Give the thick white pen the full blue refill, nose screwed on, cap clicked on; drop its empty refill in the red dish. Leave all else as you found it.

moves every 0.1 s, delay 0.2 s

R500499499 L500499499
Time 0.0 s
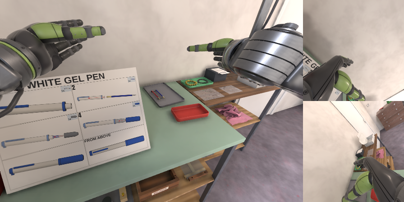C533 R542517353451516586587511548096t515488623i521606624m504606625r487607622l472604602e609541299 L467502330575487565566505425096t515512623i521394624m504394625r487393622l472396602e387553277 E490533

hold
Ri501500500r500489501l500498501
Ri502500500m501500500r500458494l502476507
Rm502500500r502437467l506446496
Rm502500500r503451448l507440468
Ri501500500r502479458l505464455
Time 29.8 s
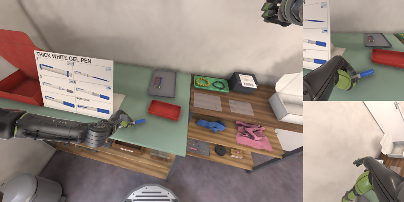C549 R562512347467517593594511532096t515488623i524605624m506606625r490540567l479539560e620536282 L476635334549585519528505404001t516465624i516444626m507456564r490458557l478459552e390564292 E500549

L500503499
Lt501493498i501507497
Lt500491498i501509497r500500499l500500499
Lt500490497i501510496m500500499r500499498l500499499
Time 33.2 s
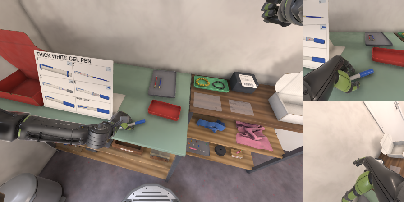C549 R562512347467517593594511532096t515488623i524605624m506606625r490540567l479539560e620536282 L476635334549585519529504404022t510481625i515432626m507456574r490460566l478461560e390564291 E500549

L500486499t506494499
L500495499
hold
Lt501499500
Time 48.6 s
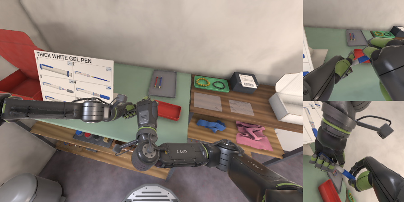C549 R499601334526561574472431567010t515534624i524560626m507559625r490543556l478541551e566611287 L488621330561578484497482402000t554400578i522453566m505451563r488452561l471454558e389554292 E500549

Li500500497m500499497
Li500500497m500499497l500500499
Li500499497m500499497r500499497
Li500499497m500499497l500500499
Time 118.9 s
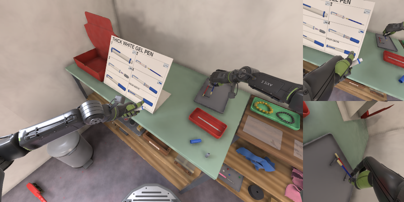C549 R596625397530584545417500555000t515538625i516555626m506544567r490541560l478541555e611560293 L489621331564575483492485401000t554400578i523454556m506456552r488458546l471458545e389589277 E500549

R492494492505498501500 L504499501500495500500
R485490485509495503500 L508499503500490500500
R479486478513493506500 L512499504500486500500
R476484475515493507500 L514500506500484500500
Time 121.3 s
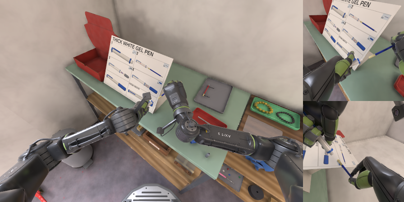C549 R525594357526540588446430547000t515538625i516555626m506544568r490541560l479540554e601597283 L502621339564575518542484411000t554400578i523454556m506456553r488458546l471458545e413605284 E500549

L500499499
R499500499
hold
R500500499
hold
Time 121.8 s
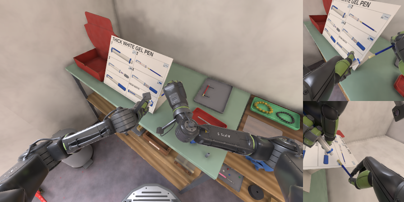C549 R525594357526539588446431547000t515538625i516555626m506544568r490541560l479540554e601597283 L502621339564575518542484411000t554400578i523454556m506456553r488458546l471458545e413605284 E500549

hold
R495500498501501499500
R491502497501502499500 L500499499
R491502497501502499500
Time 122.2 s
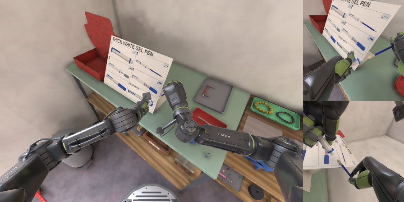C549 R524595357526539588446430547000t515538625i516555626m506544568r490541560l478540554e600598283 L502621339564575518542485411000t554400578i523454556m506456553r488458546l471458545e413605284 E500549

R494501498
R497500498
hold
hold
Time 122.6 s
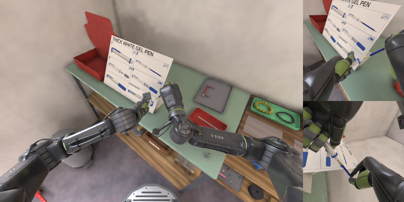C549 R522596356528538588446431547000t515538625i516555626m506544568r490541560l479540554e597600284 L502621339564575518542484411000t554400578i523454556m506456553r488458546l471458545e413605284 E500549

R498499498
R497499497
R497500497
R496501497500499500500
R496501497
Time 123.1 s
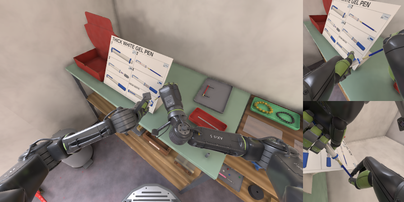C549 R521596355528538588446431547000t515538625i516555626m506544568r490541560l478540554e596600284 L502621339564575518542484411000t554400578i523454556m506456553r488458546l471458545e413605284 E500549

R496501497
R494502495
R491503493e491504502
R488504492e489505503
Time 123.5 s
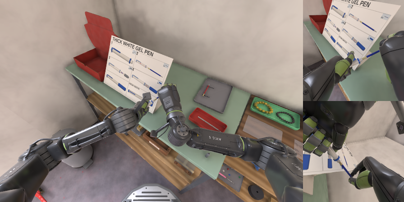C549 R519597355527538588445431547000t515538625i516555626m506544568r490541560l479540554e595602284 L502621339564575518542484411000t554400578i523454556m506456553r488458546l471458545e413605284 E500549

R486504491e487507502
R485506491e486508501
R485505491
R486505491
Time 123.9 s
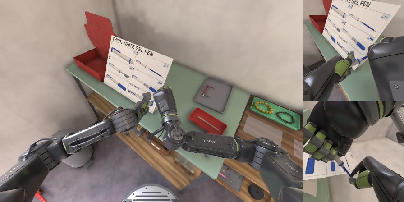C549 R514599351528538588445431547000t515538625i516555626m506544568r490541560l478540554e590604285 L502621339564575518542484411000t554400578i523454556m506456553r488458546l471458545e413605284 E500549

R488505491
R492503494
hold
hold
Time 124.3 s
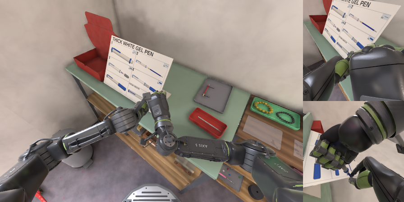C549 R508602348528538588445431547000t515538625i516555626m506544568r490541560l479540554e585607284 L502621339564575518542484411000t554400578i523454556m506456553r488458546l471458545e413605284 E500549

hold
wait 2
R501498499
hold
hold
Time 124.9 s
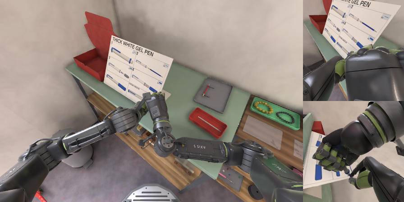C549 R508602348528538588445431547000t515538625i516555626m506544568r490541560l479540554e585607284 L502621339564575518542484411000t554400578i523454556m506456553r488458546l471458545e413605284 E500549

hold
B500500496
B500500485
B500500469
B500499454
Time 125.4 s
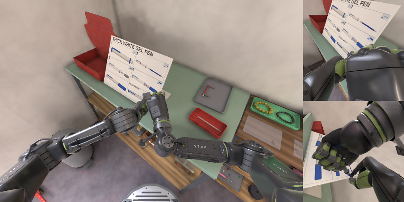C549 R508601348528538588445431547000t515538625i516555626m506544568r490541560l479540554e586607284 L502621339564575518542484411000t554400578i523454556m506456553r488458546l471458545e414605285 E500549

B500499442
B500499434
B500500430
B501500431
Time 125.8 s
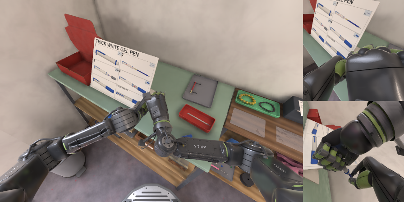C549 R508602348528538588445431547000t515538625i516555626m506544568r490541560l479540554e586607282 L502621339564575518542484411000t554400578i523454556m506456553r488458546l471458545e415605286 E500549

B501499435
B500499444
B500499456
R500499498 B500500471
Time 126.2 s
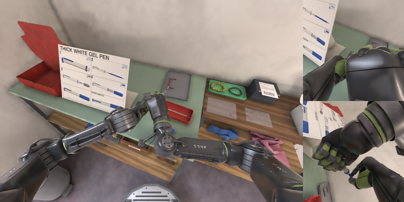C549 R508602348528538588445431547000t515538625i516555626m506544568r490541560l479540554e586607283 L502621339564575518542484411000t554400578i523454556m506456553r488458546l471458545e414605285 E500549

B500500486
hold
hold
hold
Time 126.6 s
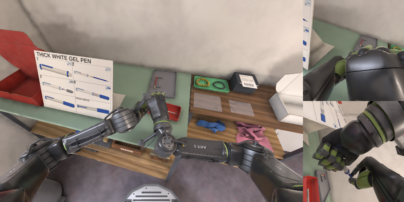C549 R508602348527538588445431547000t515538625i516555626m506544568r490541560l479540554e585607284 L502621339564575518542485411000t554400578i523454556m506456553r488458546l471458545e413605284 E500549

hold
Ri501496499
Rt500502500i500499500
Rt500499500i500501500
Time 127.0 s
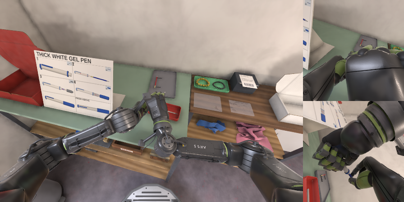C549 R508602348528538588445431547000t515538625i516555626m506544568r490541560l479540554e585607284 L502621339564575518542484411000t554400578i523454556m506456553r488458546l471458545e413605284 E500549

Rt500497500i499502500
Rt500495500i499504500
Rt500490499i499510499m500500502r500500502l500500502
Rt500492499i499508499m500499504r500498503
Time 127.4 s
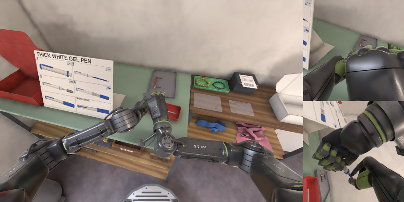C549 R508602348528538588445431547001t515535625i516558626m506544568r490541560l478540554e585607284 L502621339564575518542484411000t554400578i523454556m506456553r488458546l471458545e413605284 E500549

Rr500498503
Rt500499500i500501500m500499503r500499503l500500502
Rm500500502
Rm500500502r500500502
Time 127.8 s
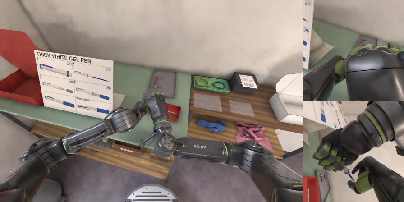C549 R508602348528538588445431547011t515528624i515565625m506543572r490539564l478540557e585607284 L502621339564575518542484411000t554400578i523454556m506456553r488458546l471458545e413605284 E500549

Rr500500502l500500501
R501498498r500501501l501499502
R504493495
R509487490499499500500
R511489487496496498500
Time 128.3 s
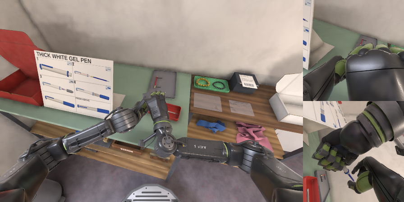C549 R509601347527538588445431547011t515528624i515565625m506543574r490540566l479539559e586607284 L502621339564575518542484411000t554400578i523454556m506456553r488458546l471458545e413605284 E500549

R511495487492492496500
R509501487490489496500
R507505488489487496500
R507508489488487495500
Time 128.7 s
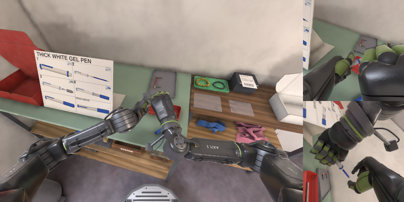C549 R513599342520546587437438547011t515528624i515565625m506543574r491540566l479539560e595603283 L502621339564575518542484411000t554400578i523454556m506456553r488458546l471458545e413605284 E500549

R507508489487487495500e528474499
R506508489487487495500
R505507489488486495500
R506507489488486495500
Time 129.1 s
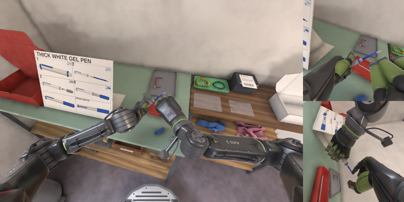C549 R515603337508560580424452544011t515528624i515565625m506543574r491540566l479539560e606593281 L502621339564575518542484411000t554400578i523454556m506456553r488458546l471458545e413605284 E500549

R506508490487487495500
R505508490487487494500
R505508490487487494500
R506508490487487495500
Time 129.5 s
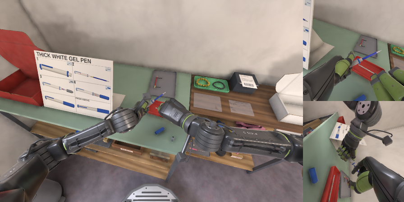C549 R517608332499573568412466535011t515528624i515565625m506543574r491540566l479539560e615581280 L502621339564575518542485411000t554400578i523454556m506456553r488458546l471458545e413605284 E500549

R506509490487486495500
R505509490487486495500
R504508490487487495500
R504508490487487495500
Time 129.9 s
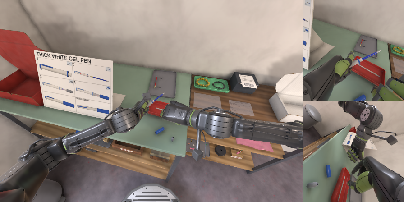C549 R520612328493585552405479521011t515528624i515565625m506543574r491540566l479539560e620570280 L502621339564575518542485411000t554400578i523454556m506456553r488458546l471458545e413605284 E500549

R504508489487487495500
R504508490488488495500
R503508491489488495500
R503506492490490496500e495487509
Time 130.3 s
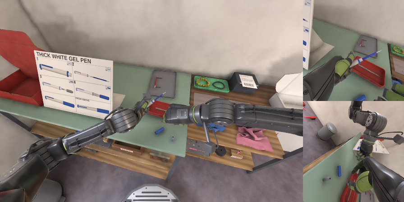C549 R522617323492593535401489506011t515528624i515565625m506543574r491540566l479539560e620561283 L502621339564575518542485411000t554400578i523454556m506456553r488458546l471458545e413605284 E500549

R502504493493493497500
R501502496496496498500
hold
R499499498
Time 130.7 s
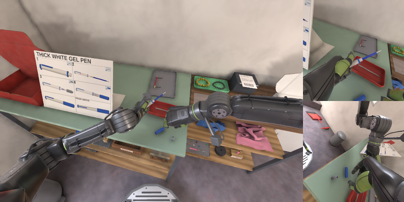C549 R523619320493597524400494496011t515528624i515565625m506543574r491540566l479539560e619557285 L502621339564575518542485411000t554400578i523454556m506456553r488458546l471458545e413605284 E500549

hold
R499499499
Rt500497501i500505502m500500504
Rt500485503i501516503m499504520
Rt500471501i504528501m497524541
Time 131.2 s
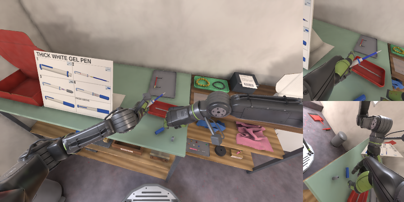C549 R523619320493597523400494495011t515528624i515566625m506543574r491540566l479539560e618557286 L502621339564575518542484411000t554400578i523454556m506456553r488458546l471458545e413605284 E500549

Rt500467498i507532498m499552544
Rt500475496i506523496m500552527
Ri504512497m503538508
Ri502504499m502518500
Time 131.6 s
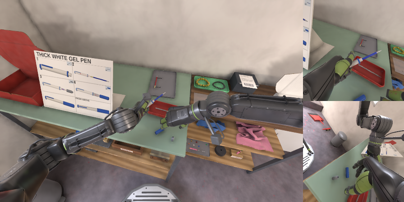C549 R523619320493597523400494495078t515496625i521599626m504580623r491540566l479539560e618557285 L502621339564575518542484411000t554400578i523454556m506456553r488458546l471458545e413605284 E500549

hold
hold
hold
hold
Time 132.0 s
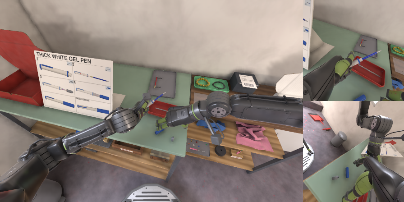C549 R523619320493597523400494495096t515488623i524606624m506607625r491540566l479539560e618557285 L502621339564575518542484411000t554400578i523454556m506456553r488458546l471458545e413605284 E500549

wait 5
R500501497497497499500t500504501i500496501m500497500 L498499497500504497500
R502504494494494498500t500516501i500485501m500488500 L497499496499509494500
R502506493492491496500i500486501m500488500 L496499495499512493500i500499500m499499501r500499502l500500501
R503507492491490495500t500512500i500489500m500488500 L495499494499514491500
R502507493491490496500t500512500i500489500m500488500 L495499494499515490500l500500501
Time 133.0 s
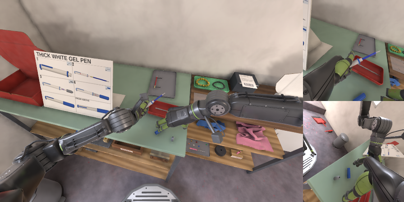C549 R524621319494598517401496490083t515498625i523595626m506599625r491540566l479539560e617558287 L502621338569571511534482408000t554400578i523454556m506456553r488458546l471458545e407604281 E500549

R502506493491491497500t500515500i500489500m500488500 L495499494499515490500r500499501l500500501
R502504494493493497500t500514500i500489500m500488500 L496499494499515491500
R502503496495495497500t500511500i500488500m500488500 L496499494499516491500l500500501
R501502497497497499500t500509500i500488500m500488500 L496499494499516490500i500498499m500498499r500499498l500499499
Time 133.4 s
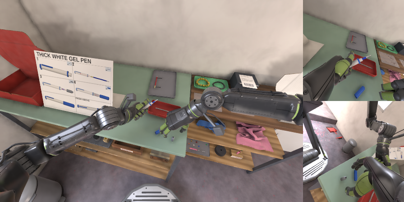C549 R525624316498600503403499476052t515515624i523581626m506583625r491540566l479539560e614559291 L501621335579561494510477403000t554400578i523454557m505456554r488458549l471458546e398599277 E500549

Rt500508500i500492500m500488500 L496499494499515490500r500498496l499499497
Rt500502500i500494500m500495500 L496499494499515490500
Rt500503500m500496500 L496499494499514491500
Rt501503499i500497499m500498499 L497499495499513492500i500499500m500499500r500499501l500500501
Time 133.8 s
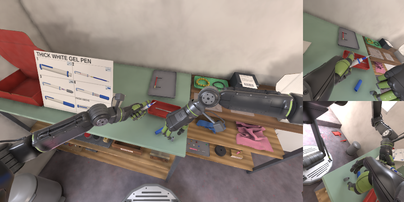C549 R526625315500600500404500472027t515526624i523568626m506568625r491540566l479539560e613560291 L500621332583549474484476404000t554400578i523454556m505456553r488458547l471457545e392592277 E500549

Rt500502500i500499500m500498500 L498499495499513492500r500499502
Rt500503499i500498499m500498499l500500499 L499499495499511493500i500499499m500498499r499499499l500499499e505507500
Rt500499500i500501500m500501500l500499500 L499499496499508495500e505507500
Rt500499500i500501500m500500501 L499499497500504497500e503504500
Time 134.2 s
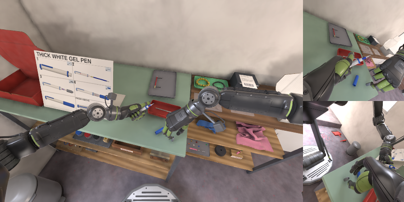C549 R526625315500600500404500472022t515528624i523565625m506566625r491540566l479539560e613560291 L498620329582539457463478410000t554400578i523454557m505456553r488458548l470458546e392592278 E500549

Rm500500501
hold
Rl500501500
hold
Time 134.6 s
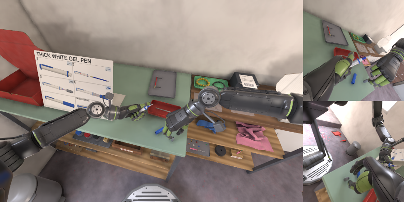C549 R526625315500600500404500472022t515528624i523565625m506565626r490540566l479539560e613560291 L498620329581535453458479412000t554400578i523454556m505456552r487458546l471458545e393593278 E500549

hold
L501499499
hold
L501499499
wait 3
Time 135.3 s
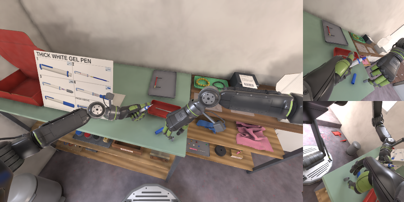C549 R526625315500600500404500472022t515528624i523565625m506565626r490541566l479539560e613560291 L498620329581535453458479412000t554400578i523454556m505456552r487458546l471458545e393593278 E500549

R500506499
R500514500500500499500
R500515500
R500511500
R500509499e498501502
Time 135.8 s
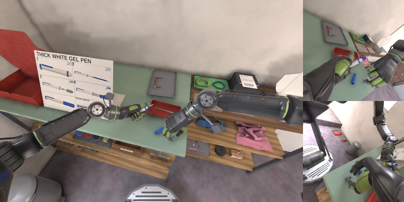C549 R526629315500600500404500472022t515528624i523565625m506565626r490541566l479539560e612562292 L498620329581535453458479412000t554400578i523454556m505456552r487458546l471458545e393593278 E500549

R500508499
R500508499
R500509498
R500505499
